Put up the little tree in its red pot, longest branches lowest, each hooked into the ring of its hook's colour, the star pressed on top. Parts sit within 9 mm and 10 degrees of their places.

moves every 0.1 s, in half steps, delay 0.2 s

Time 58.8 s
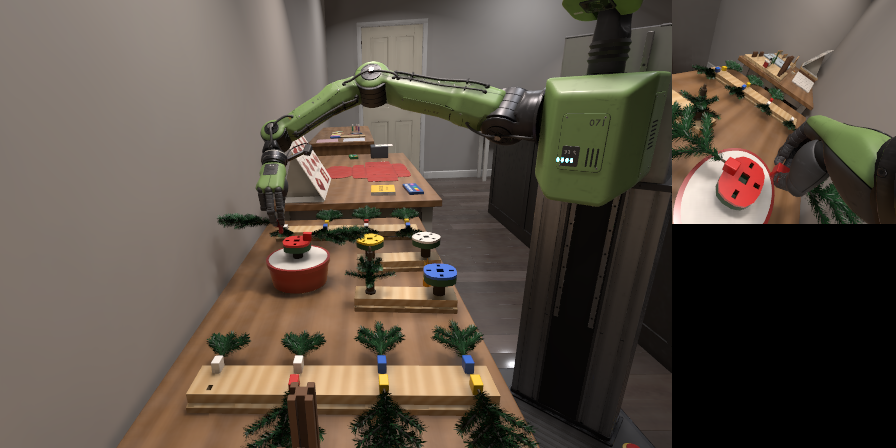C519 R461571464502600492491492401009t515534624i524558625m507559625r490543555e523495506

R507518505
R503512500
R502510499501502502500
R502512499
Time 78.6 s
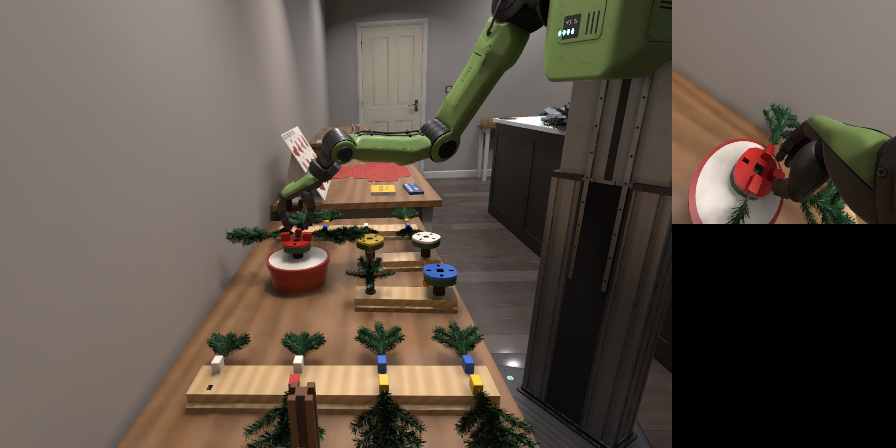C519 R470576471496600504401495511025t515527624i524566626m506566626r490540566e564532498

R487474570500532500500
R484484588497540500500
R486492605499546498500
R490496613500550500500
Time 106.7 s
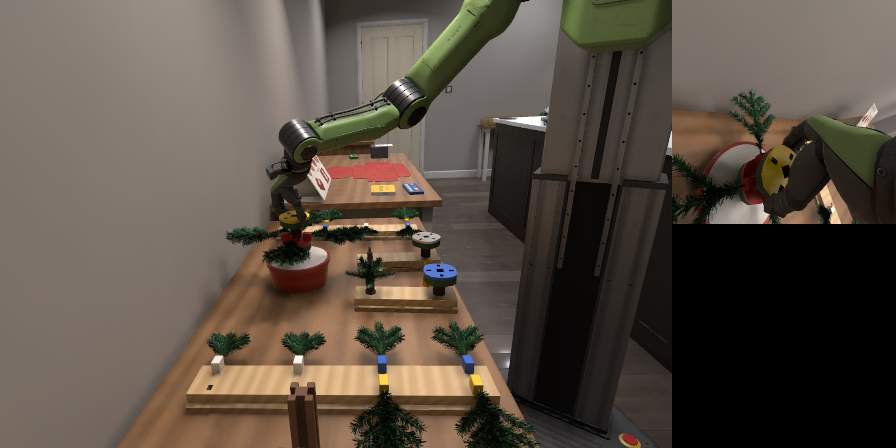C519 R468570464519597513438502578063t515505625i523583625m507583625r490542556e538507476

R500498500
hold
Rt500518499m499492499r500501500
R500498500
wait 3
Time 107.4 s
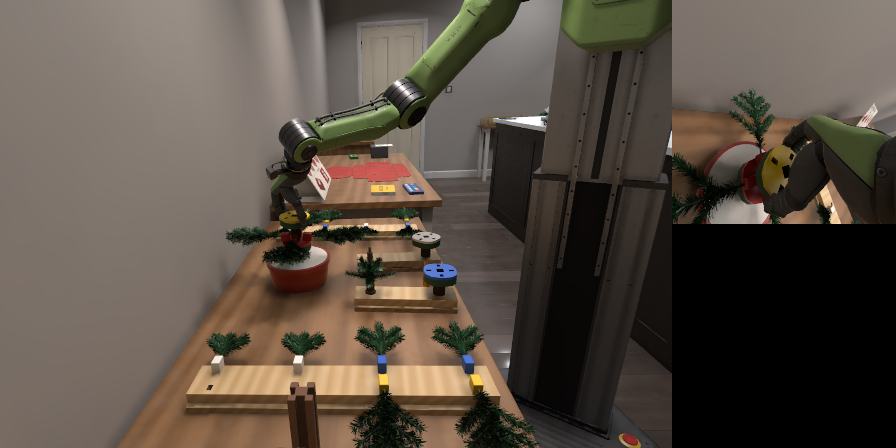C519 R468570464519597513438502578063t515505625i524583625m506583625r490543556e538507476

R500504500
R500510500
R501512502499500498500
R500510500
R500506500
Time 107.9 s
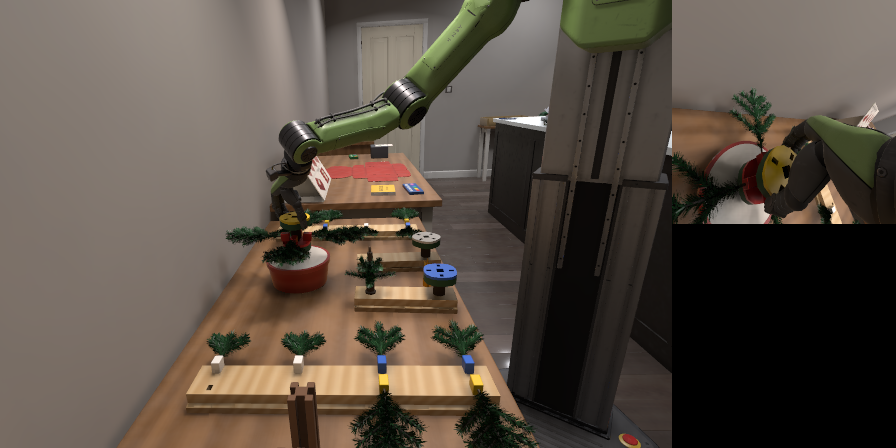C519 R468571465520597512438503578063t515505624i524583625m506583625r490543556e538507476

Rt500513500i500493500m500494499
Rt500504500i500498500m500498500
Rt500499500i500501500m500501500
Rt500498500i500502500m500502500
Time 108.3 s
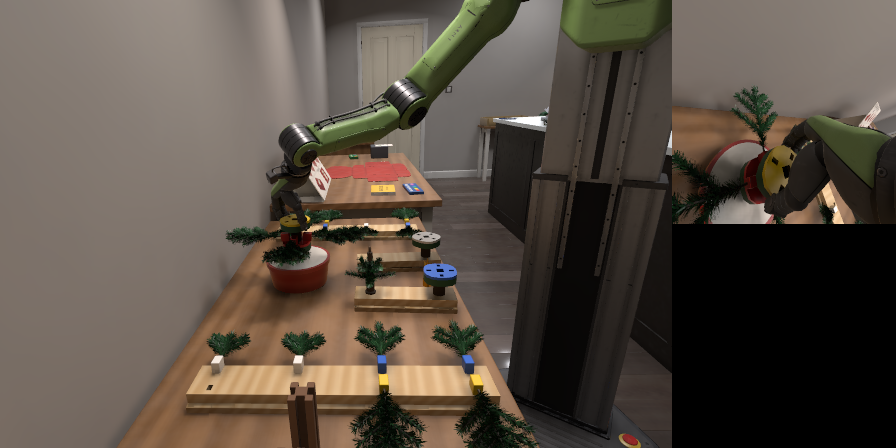C519 R468573465520597512438503578064t515505625i524583625m506584625r490543556e538508475

Rt500497500i500503500m500503500
Rt500496500i500504500m500504500
Rt500491500i500512500m500512500r500498504
Rt500494500r500499505
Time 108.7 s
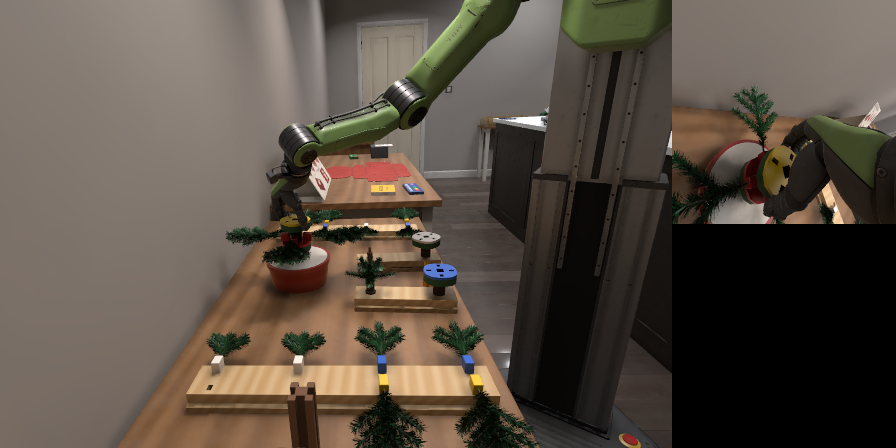C519 R468573465520597512438503578069t515502624i524586625m506586625r490543556e538508476

Rr500499505
Rr500499505
R500498500r500499505
R500488500501500502500r500499504
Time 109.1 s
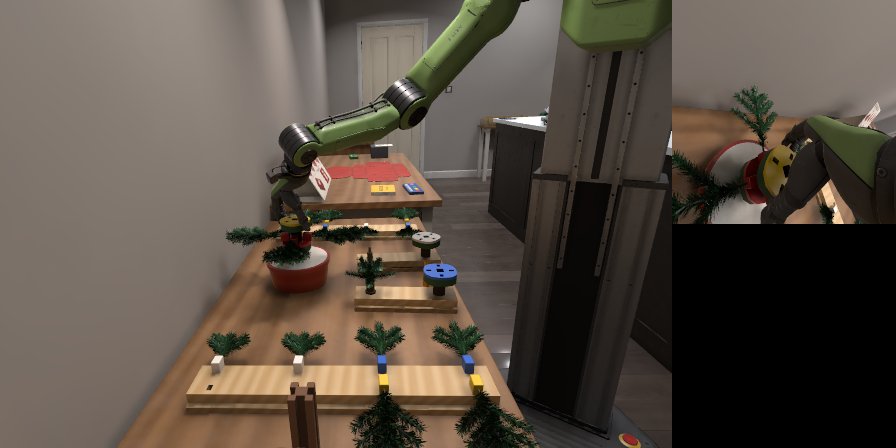C519 R468573465520597512438503578087t514495624i524597625m506597625r490542561e538508476

R502478499
R502474499503500500500
R500474500503500500500t500504500i500495500m500496500
R497468500503500503500t500512500i500488500m500488500
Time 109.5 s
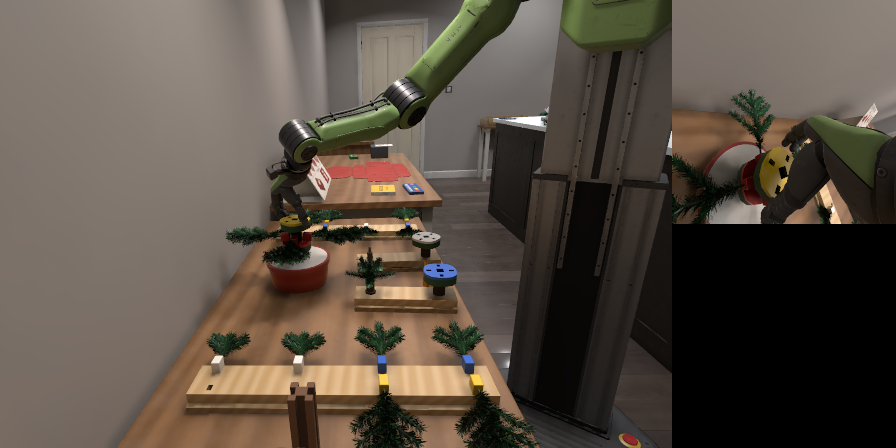C519 R468570465519597513438502578087t515495624i524597625m506597625r490541566e538507476

R496464501504498505500i500488500m500488500
R494458502504496507500t500511500i500488500m500488500
R495460504504496510500t500510500i500488500m500488500
R497474503t500510500i500488500m500488500
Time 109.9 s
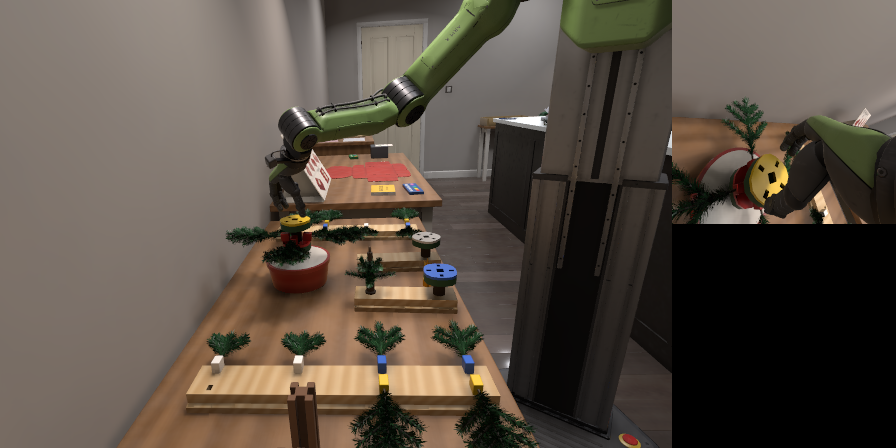C519 R468563465517597515437499578065t515506625i524586625m506586625r490541566e537506479

R498490501t500510500i500488500m500488500
R499498498500500500500t500509500i500495500m500493500
Rt500510500i500495500m500495500
Rt501501500
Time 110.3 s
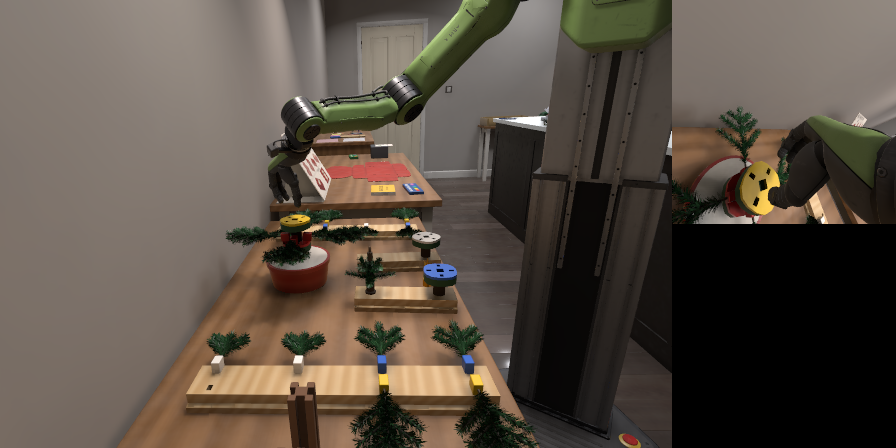C519 R467558465513598517436495577040t515517625i524571625m506572625r490541566e537505482

Rt501506499i499493499m500495499r500500499
Rt500502500i500499500m500499500r500499500
Rt500509498i500497499m500497499r500500499 B500500502
Rt500501500i500501500m500499500r500500501 B500500510
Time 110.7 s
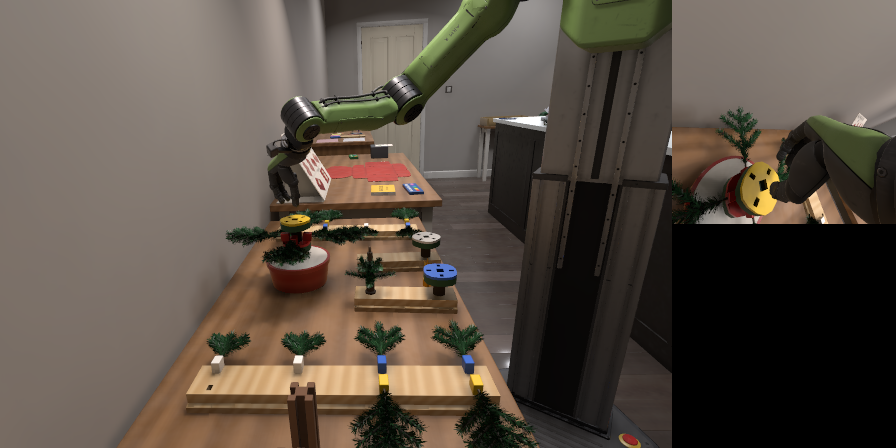C519 R467558465513598517436495577028t515524624i523566625m506567625r490541565e537505482

Ri500501500m501500500 B500500522
R500500497 B500500536
B500500546
B500500556
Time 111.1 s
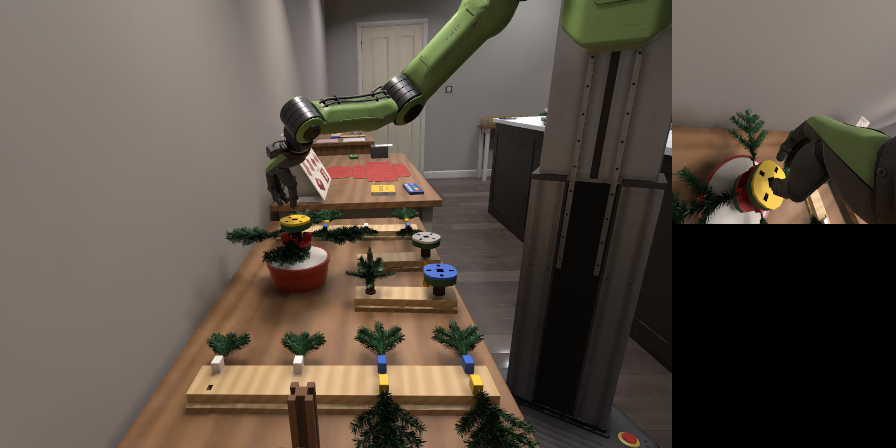C519 R466558459512598517433495574025t515527624i524567625m506567625r490540566e536505479

R502500499500498500500 B500500564
R502498499 B500500571
B500500576
B500500579
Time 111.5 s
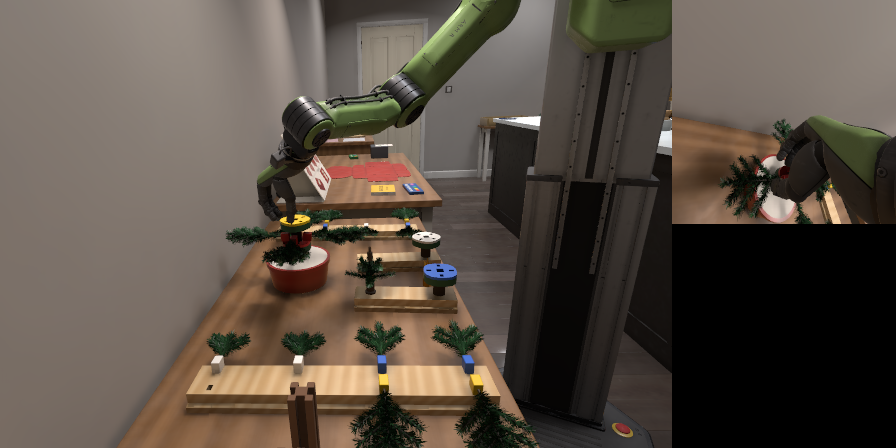C519 R467558429509598519421496561026t515526624i524567625m507567625r490540566e533505463

R502500499 B500500582
R502500499 B500500581
B500500579
B500500574
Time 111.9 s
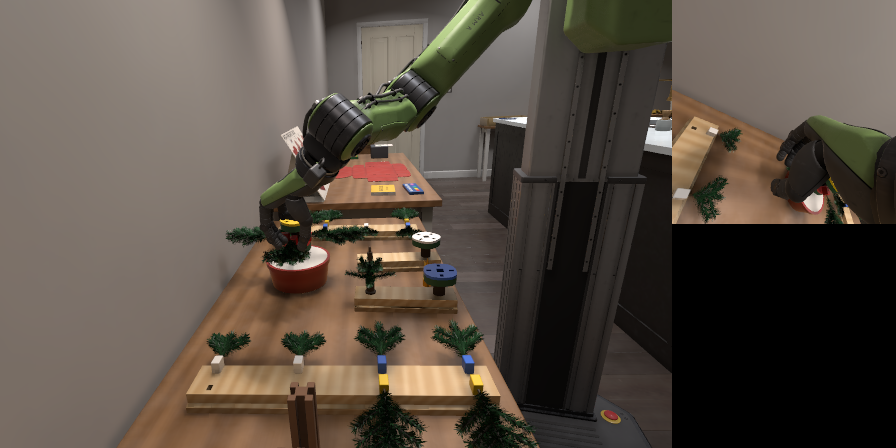C519 R477558390504598520409496541026t515526624i524567625m507567625r490540566e533505439

B500500569
B500500562
B500500553
R498500501 B500500543
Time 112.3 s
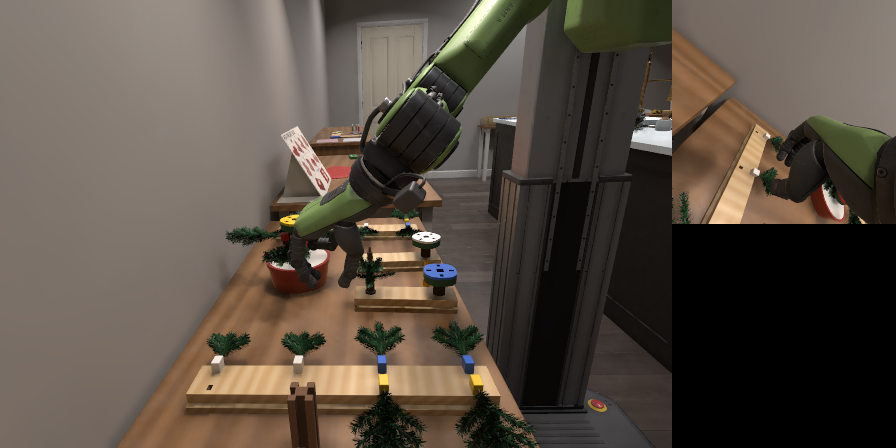C519 R493558357500598521402496521026t515526624i524567625m507567625r490540566e538505416

B500500532
B500500521
R498500501
R498500501500502500500
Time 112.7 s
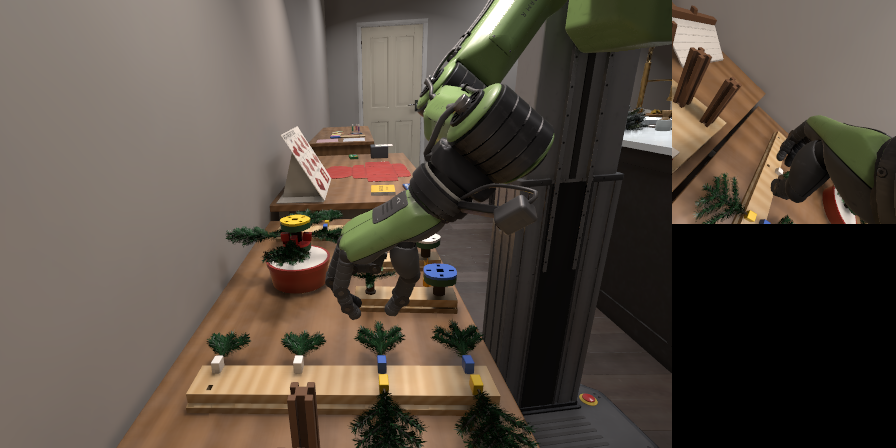C519 R505558341497598521401495509026t515526624i524567625m507567625r490540566e543505403

hold
hold
hold
hold
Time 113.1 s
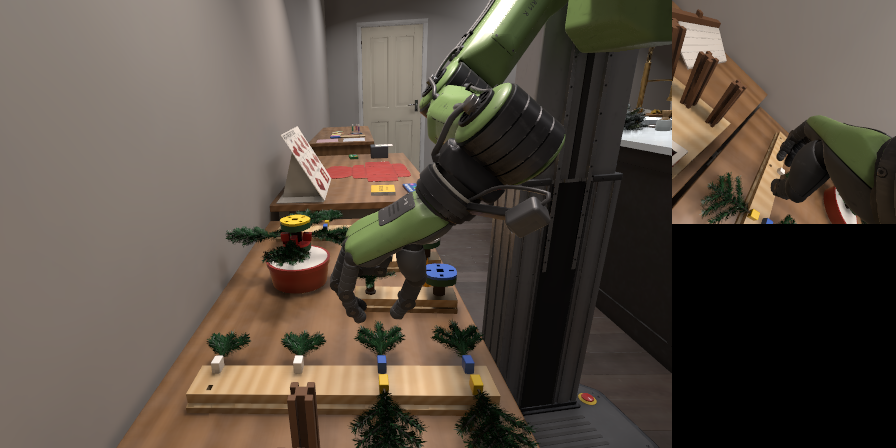C519 R506558340497598521401495509026t515526624i524567625m507567625r490540566e544505402

R500504500
R500518500e500518500
R500534500e500536500
R500548500e500546500
R500550500e500546500
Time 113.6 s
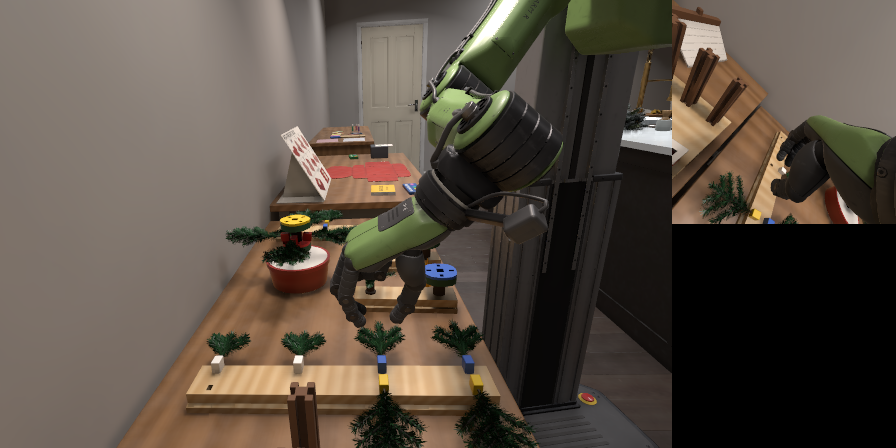C519 R506561340498598521401495509026t515526624i524567625m507567625r490540566e544506402

R502546499e500546500
R502532499e499540498
R502516499
hold
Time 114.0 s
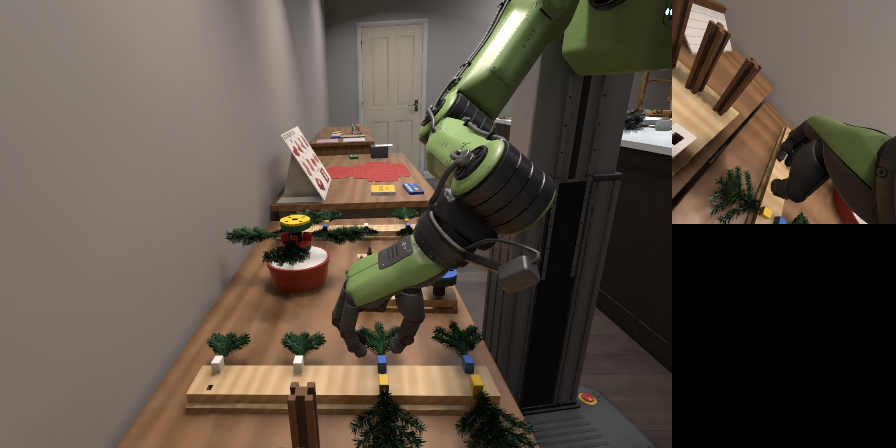C519 R506571340498598521401496509026t515526624i524567625m507567625r490540566e544516402

hold
hold
hold
R503520519500498503500
R506540540498498504500
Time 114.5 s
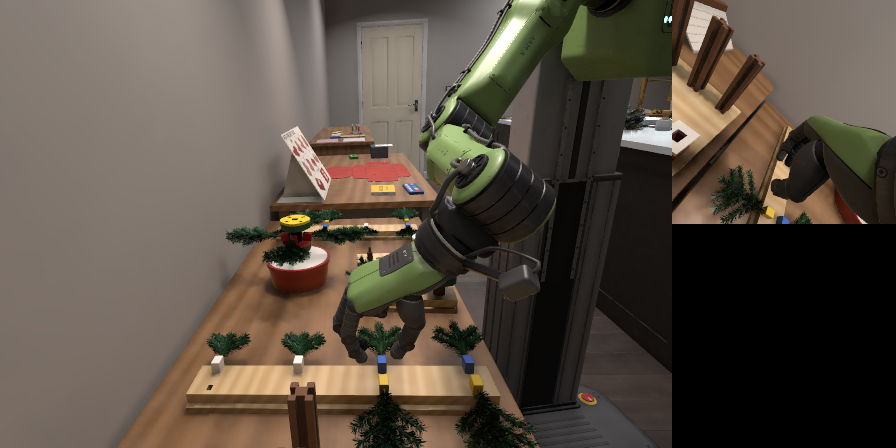C519 R506572340498598521401495509026t515526624i524567625m507567625r490540566e544519402

R510556560497498505500
R513562569497498505500
R514562570497496503500
R514556565
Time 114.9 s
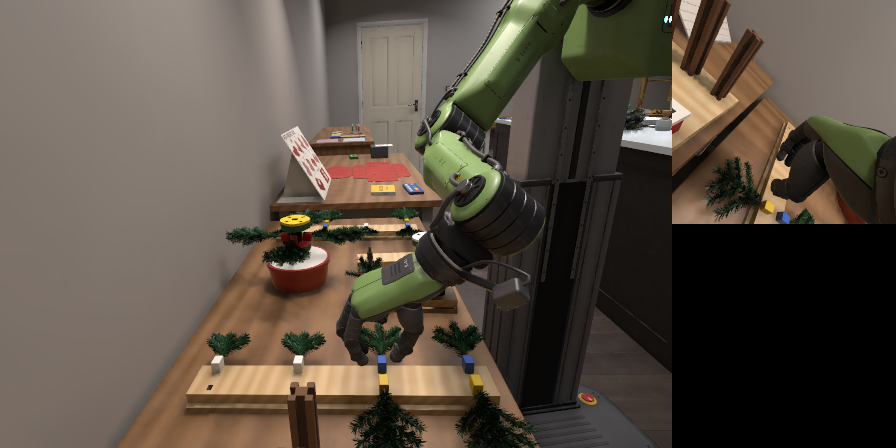C519 R507579347495598520401493508026t515526624i524567625m507567625r490540566e544521409

R511548549497498500500
R508538533499498498500
R506522516
hold
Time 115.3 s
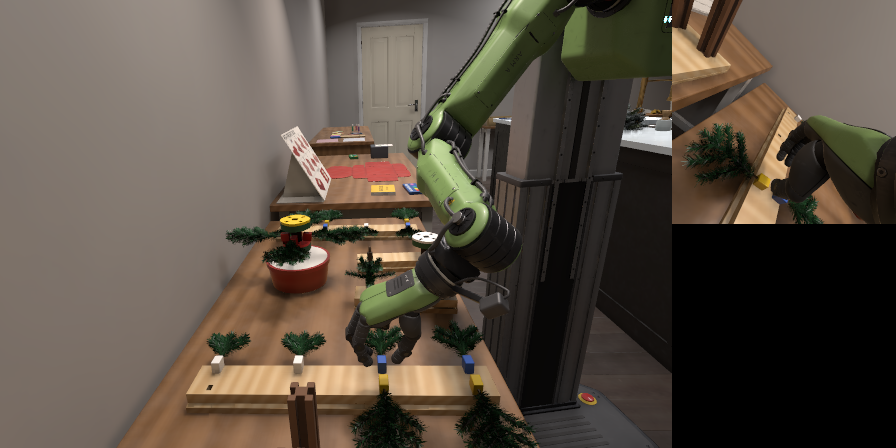C519 R509591360493598518401492506026t515526624i524567625m507567625r490540566e544524422

R500502500
hold
hold
hold
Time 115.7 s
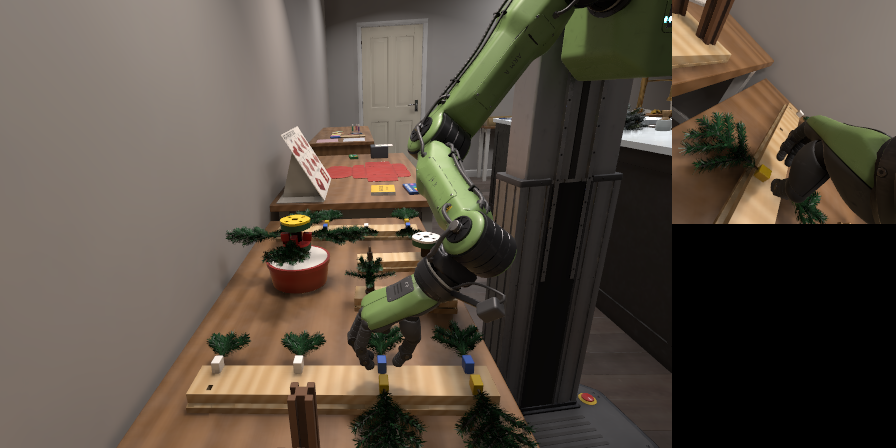C519 R510594363494598517400493506026t515526624i524567625m507567625r490540566e544524424

hold
R499516490496500498500
R500532482493500495500
R500538484495500494500
R501532492498500494500
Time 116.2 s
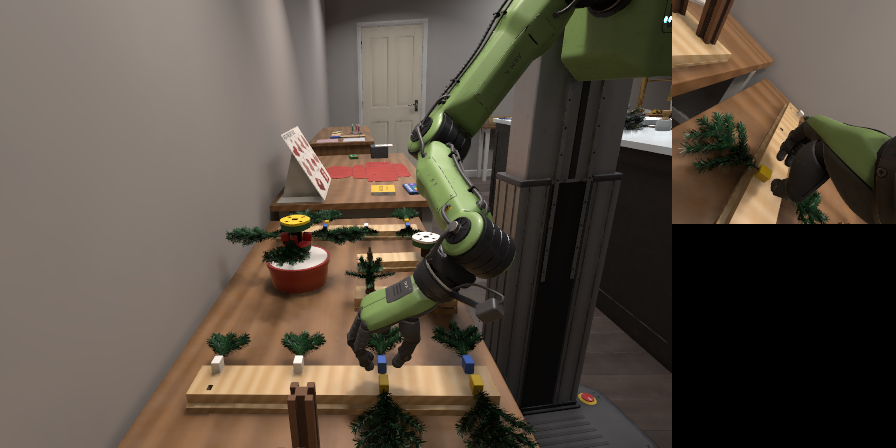C519 R510595362494598516400493506026t515526624i524567625m507567625r490540566e544525423

R500520497
R500506500
hold
Rt500503500i500497500m499496500
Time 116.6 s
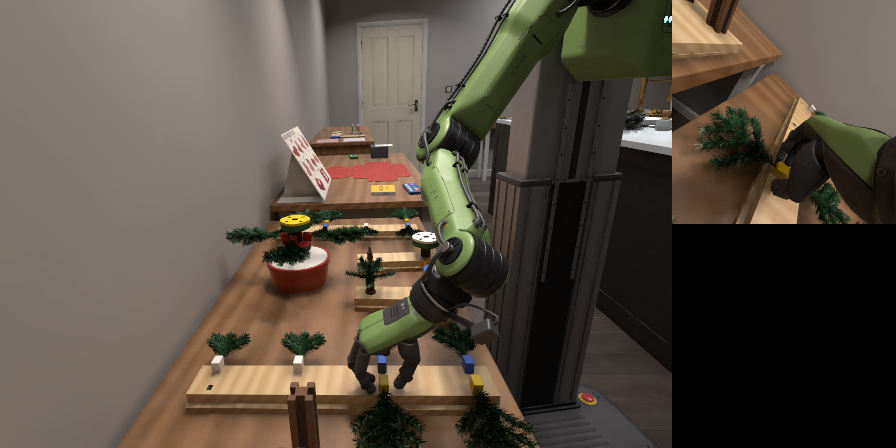C519 R510602360499599514400498506026t515526624i524567625m507567625r490540566e547526420

Rt500504500i500496500
Rt500504500m500496500
Rt500504500i500496500m500496500
Rt500504500i500496500m500496500
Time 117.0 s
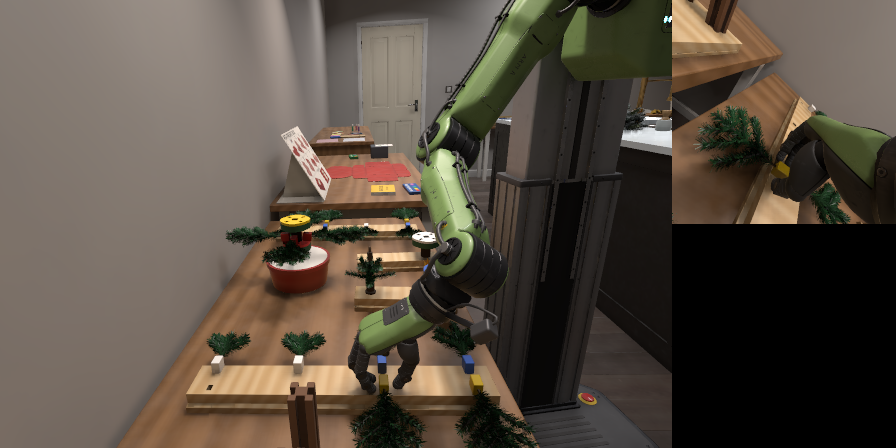C519 R510602360499599514400498506022t515528624i524565625m506564625r490540566e547526420

Ri500496500m500496500
Rt500504500i500496500m500495500
Rt500504500i500496500m500501500
Rt500503499i500499499m500499499
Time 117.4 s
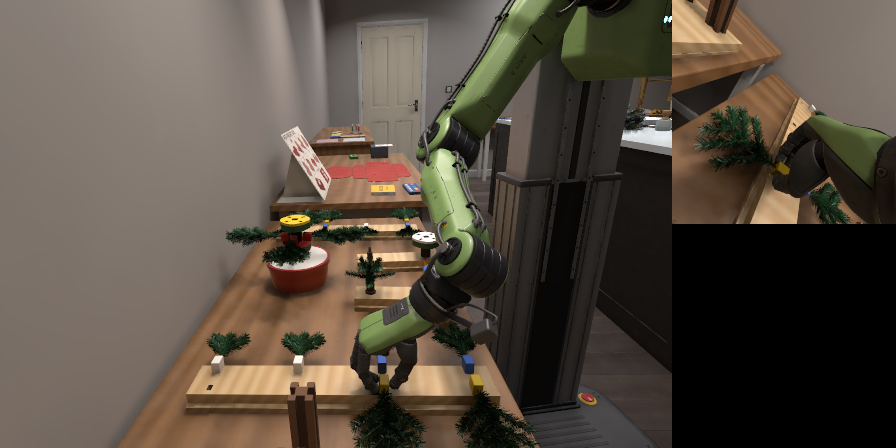C519 R510602360499599514400498506013t515532624i524561625m506560625r490540566e547526420

Rt501510496i499496498m500495497r500500498
Rt501517494i498493497m499490496r500500497
Rt502518493i498491497
R500498500r500500497
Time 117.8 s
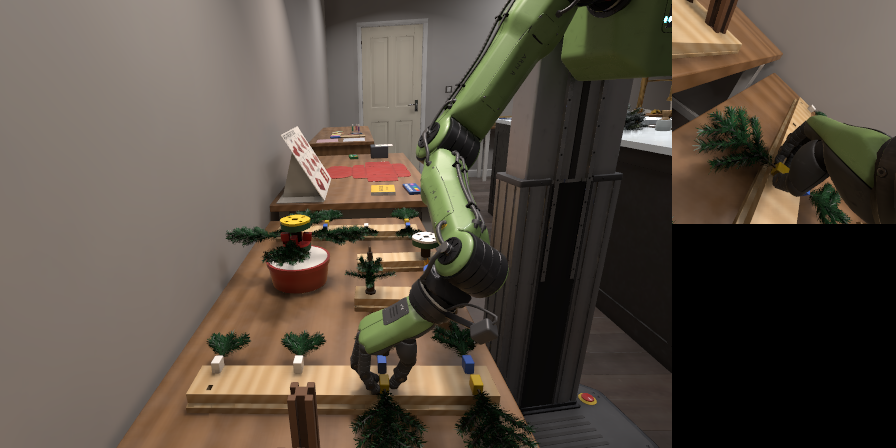C519 R510602360499599514400498506011t516534624i524560625m506560625r490540566e547526420

R502488499500500503500r500500497
R502478499t501517494i499491497m500491496
R503472500501500504500r500500497
R503472500501500504500
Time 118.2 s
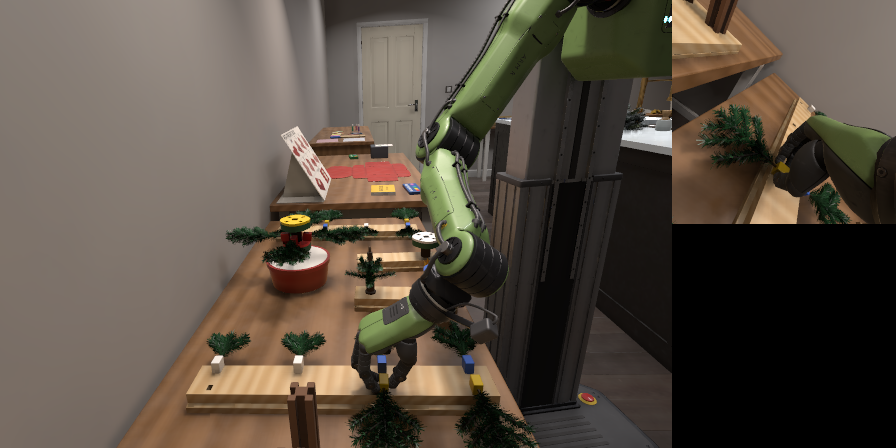C519 R510601360498599514400497506009t516535623i523559625m506559625r490540562e547526421

R502472499501500504500r500501497
R500468497501500504500
R497458487502500506500
R489448475502500506500r500501498
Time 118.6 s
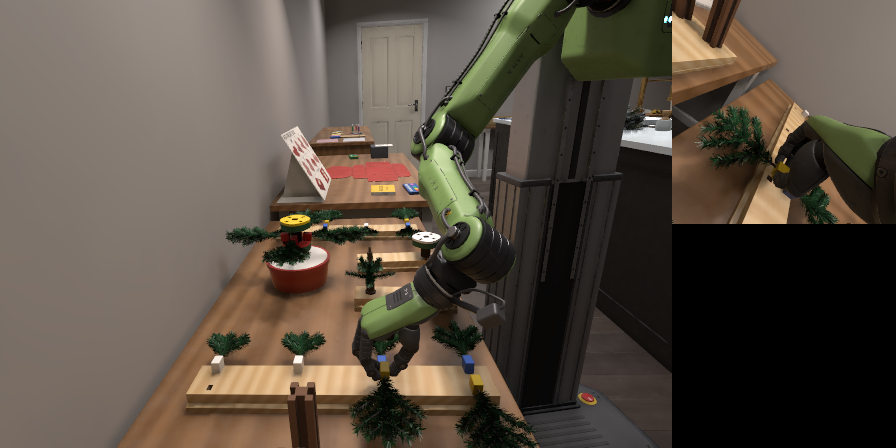C519 R510595360495599514400494506009t516535624i524559625m506559625r490541559e545525422

R475434466504504507500
R462426466508508509500
R452422479512516508500
R445426495515524508500
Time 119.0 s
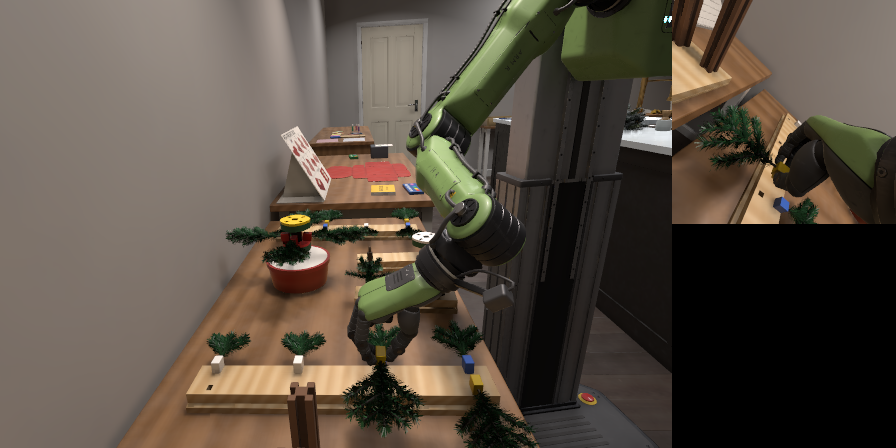C519 R507584355491598516401490507009t515535624i524559625m506559625r490542556e542522419

R451436508515526505500
R462452512514520504500
R480472510508512501500
hold
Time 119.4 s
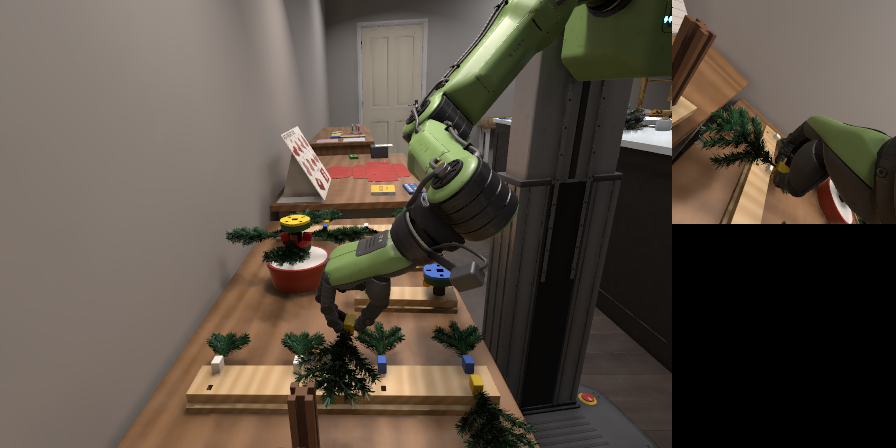C519 R497569353489596527403483520009t515535624i524559625m506559625r490542556e539516408

hold
hold
hold
hold
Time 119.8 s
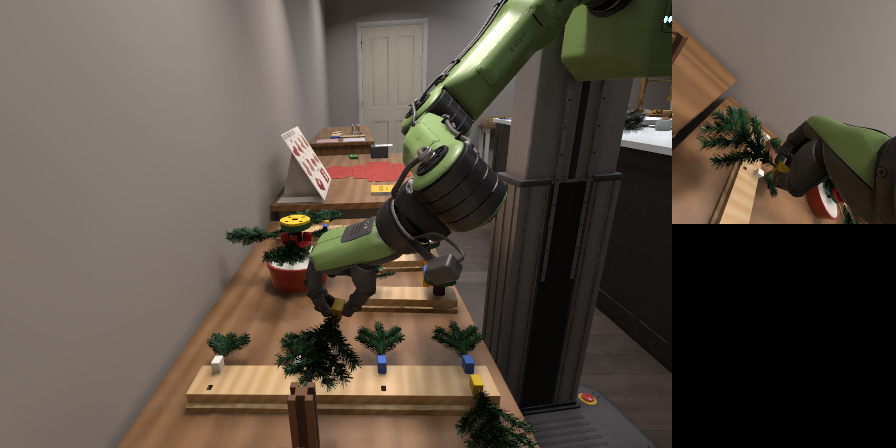C519 R494566355490594532405482524009t515535624i524559625m506559625r490542556e538515406

R501500502500500500500
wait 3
R502496499
R502482499e500484500
R500464500e500466500
R501454502e500454500
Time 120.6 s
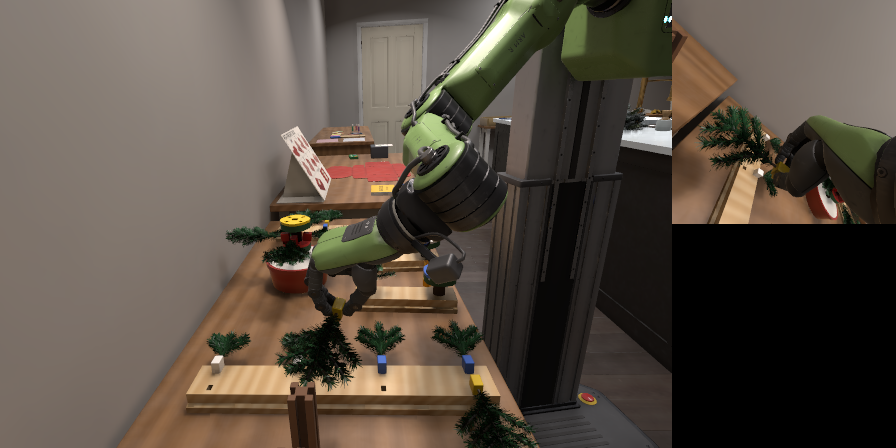C519 R494565355490594532405482524009t515535624i524559625m506559625r490542556e538515406

R501456502e501454502
R501464502e501462502
R500480500
hold
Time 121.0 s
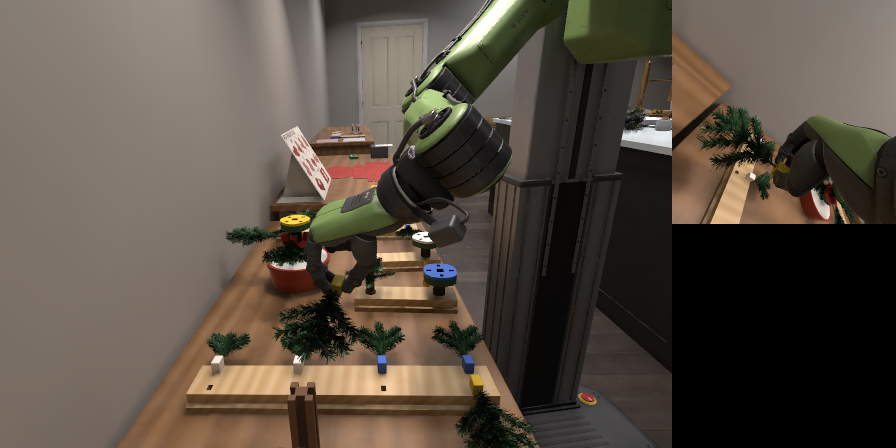C519 R494556355490594532405482524009t515535624i524559625m506559625r490542556e538506406

R500500500
hold
hold
hold
B500500496
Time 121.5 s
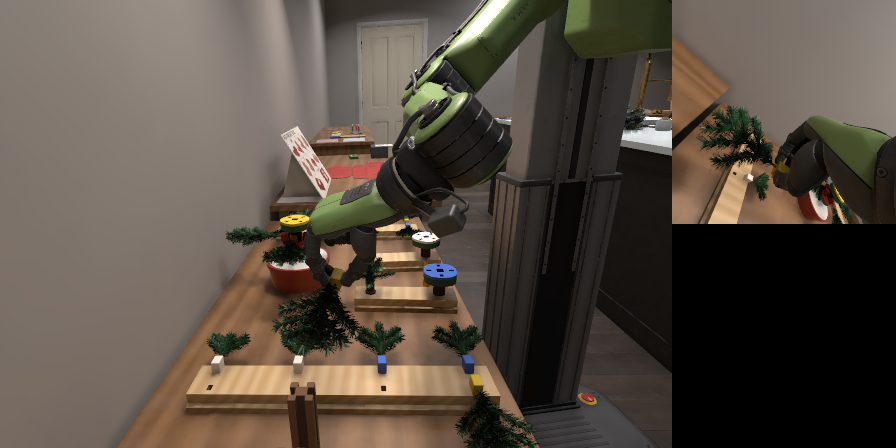C519 R494555355490594532405482524009t515535624i524559625m506559625r490542556e538504406

B500500488
B500500475
R498500501 B500500463
B500500452
R500500503 B500500442
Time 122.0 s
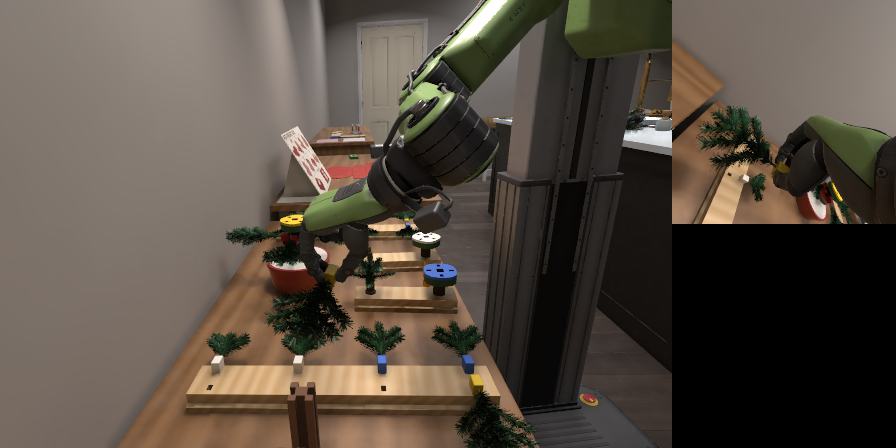C519 R491555359491594532406482527009t515535624i524559625m506559625r490542556e536504410

R500500503 B500500434
B500500428
B500500424
B500500420
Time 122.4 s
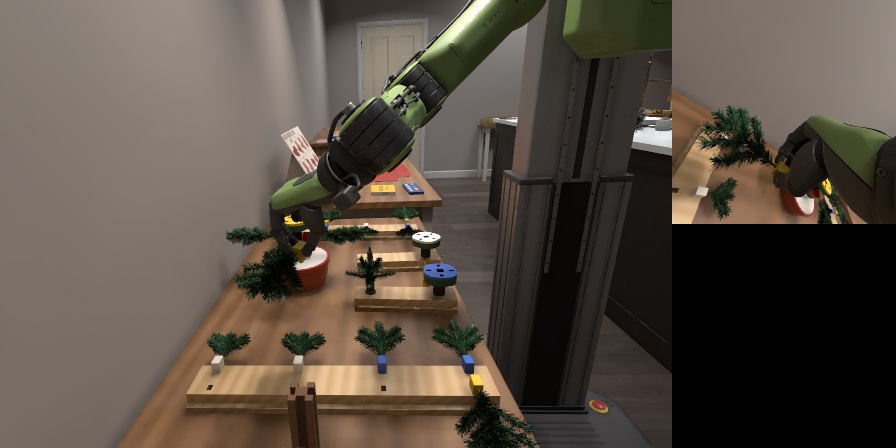C519 R479555385496594533411482542009t515535624i524559625m506559625r490542556e531504427

R500498500500502500500 B500500418
B500500419
B500500422
B500500426
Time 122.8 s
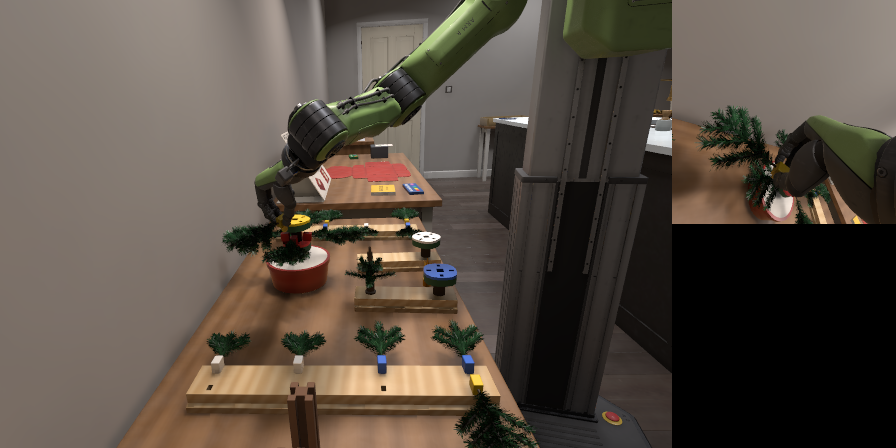C519 R468555423504594533423482562009t515535624i524559625m506559625r490542556e529504452

B500500432
B500500440
B500500449
B500500459
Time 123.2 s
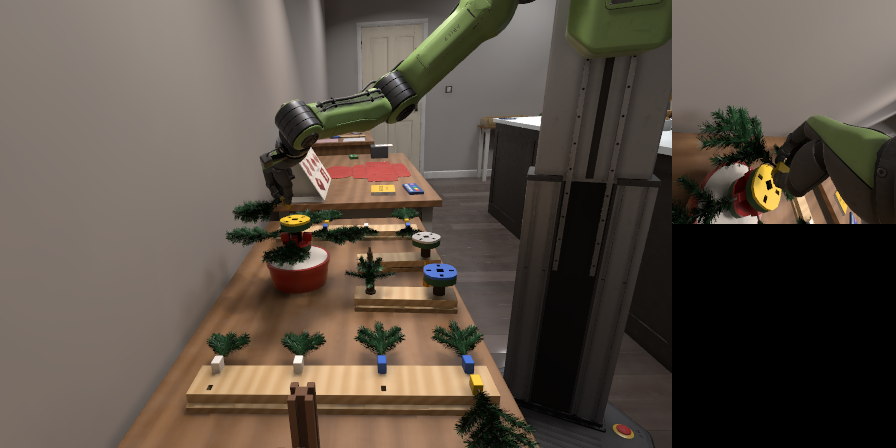C519 R466555461512594531439482577009t515535624i524559625m506559625r490542556e531504475

R502498499500498500500 B500500470
B500500482
R500498497
hold
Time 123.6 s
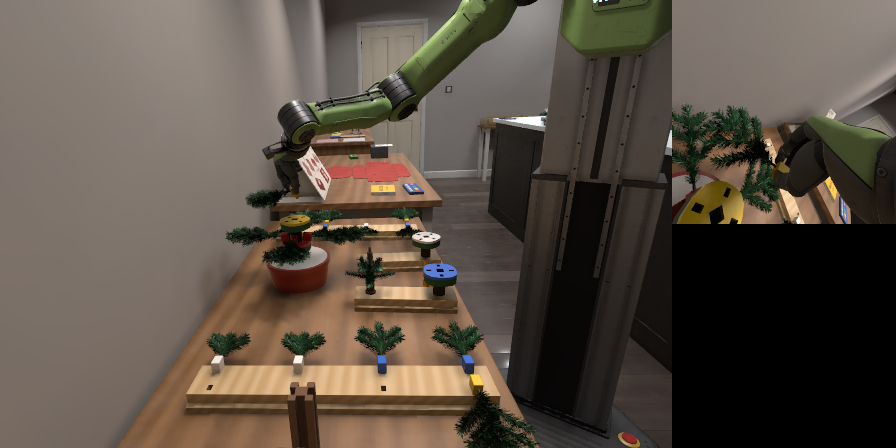C519 R469555482515594530449482584009t515535624i524559625m506559625r490542556e535504488

hold
R502500499
hold
hold
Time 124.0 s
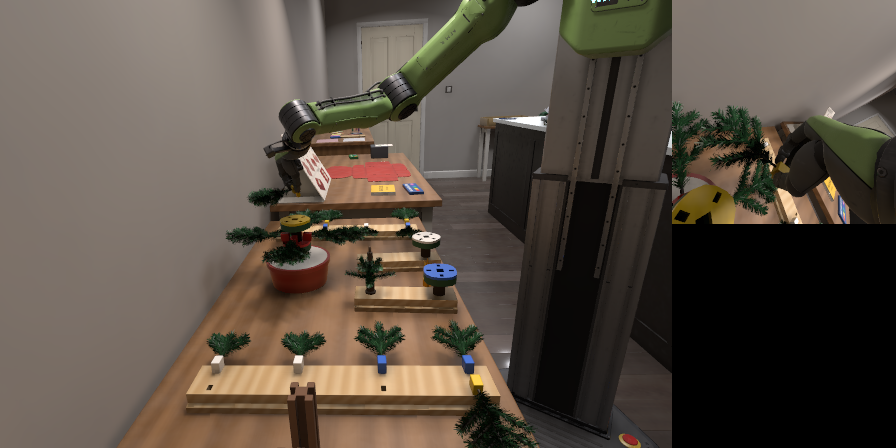C519 R469555484516594530449482584009t515535624i524559625m506559625r490542556e536504490

R486498478494494502500
R472498456486490505500
R463494440483486507500
R462492435483484507500
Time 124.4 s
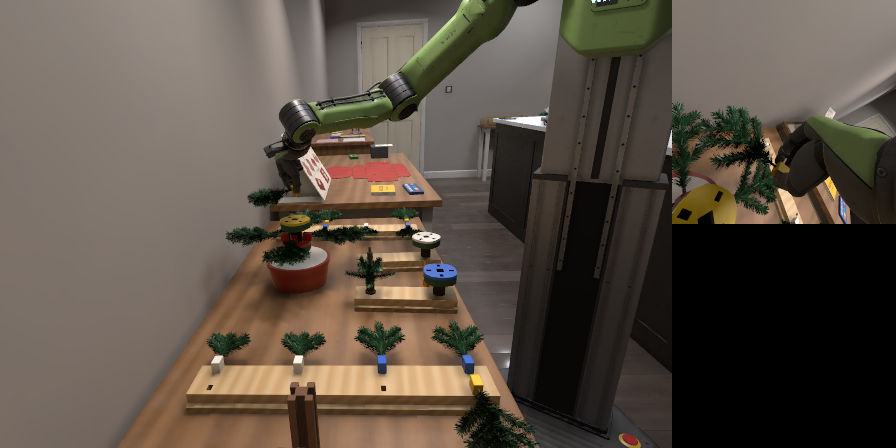C519 R468555482515595528448483584009t515535624i524559625m506559625r490542556e536504489

R470494441484486506500
R483498454487490506500
R492500473
R498498489497498503500t501516495i498490497r500501500
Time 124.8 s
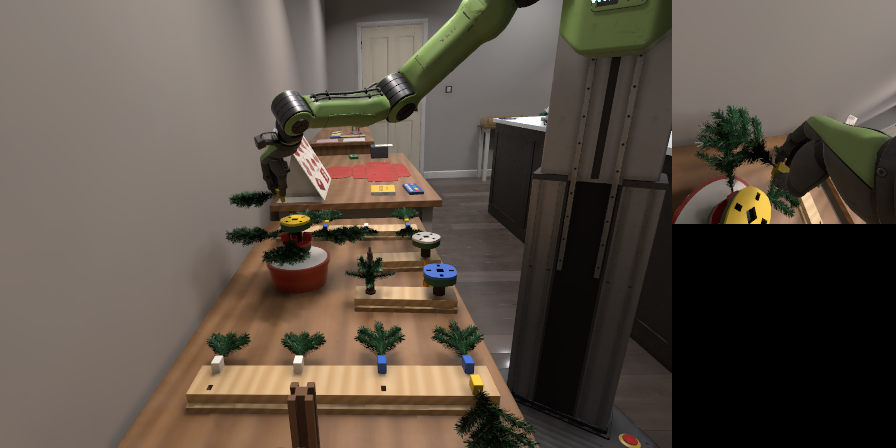C519 R460554469508598517440491580009t516535624i524559625m506559625r490542556e534504483

hold
hold
hold
R500500500
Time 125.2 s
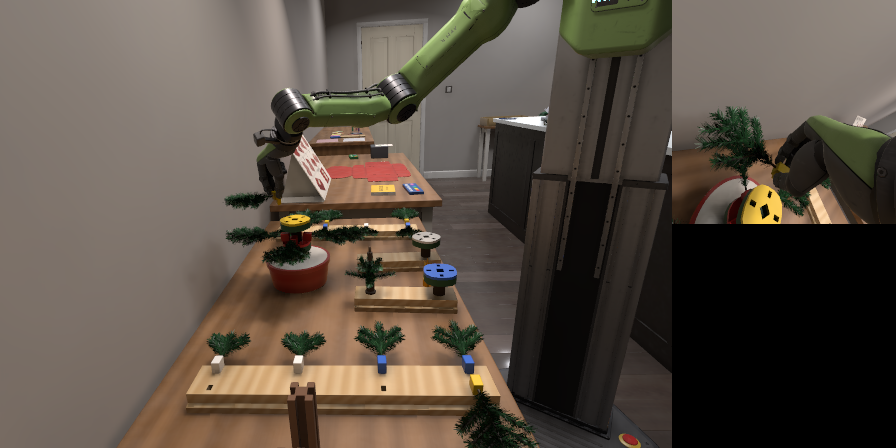C519 R459554466506599514439492579009t515534624i523559625m506558625r490543556e534505482

hold
hold
R508506488499498498500
R517514477497494497500
R522522473496494498500
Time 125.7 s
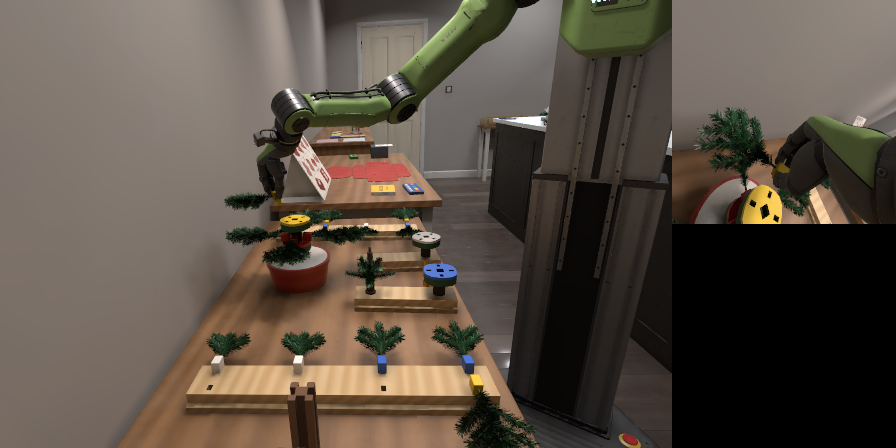C519 R459554466506599514439492579009t515534624i523558625m506558625r490543556e534505482

R520528477493498501500
R514528485
R508526493496500501500
R502518499
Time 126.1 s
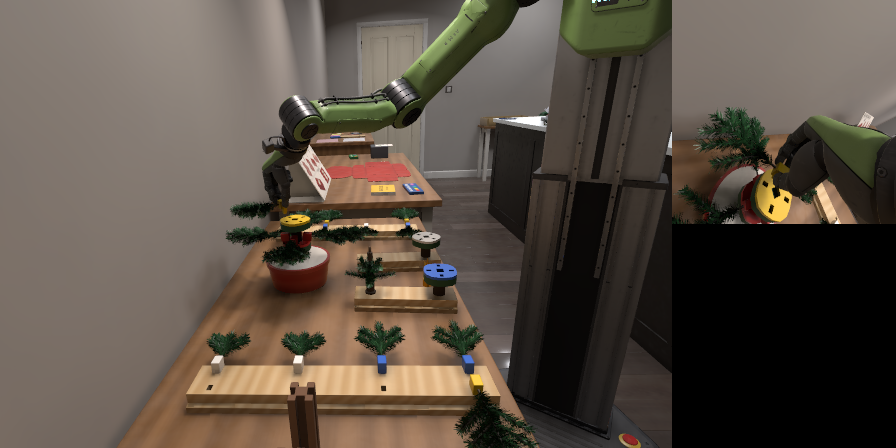C519 R463559461506599511437495577009t515534624i523558625m506558625r490543556e536507481

R500512500
R500510500498498501500
R500514500
hold
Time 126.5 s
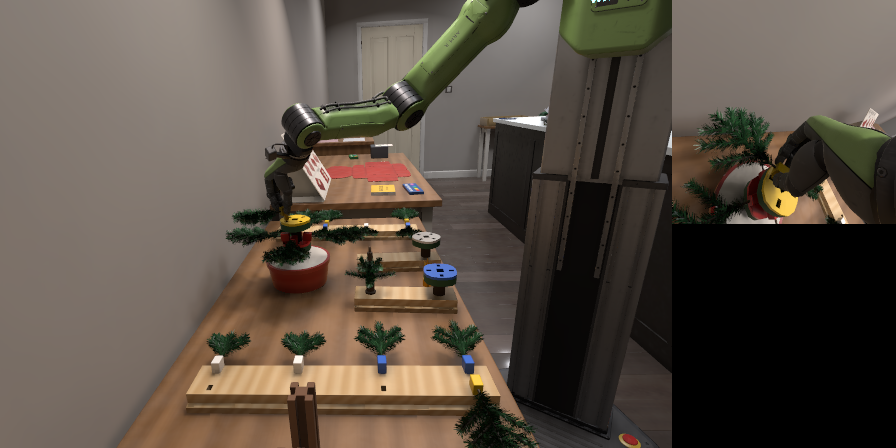C519 R464562460506599509436496577009t515534624i523558625m506558625r490543556e538509481

hold
R500500497500500500500
hold
hold
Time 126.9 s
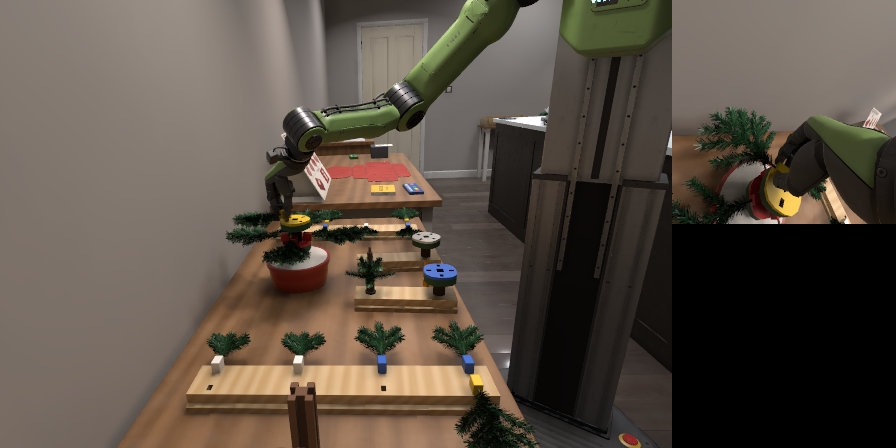C519 R464564460505599509436497577009t515534624i523558625m506558625r490543556e538509481

hold
R500506500
R501510502
R501512502500500500500
R500510500
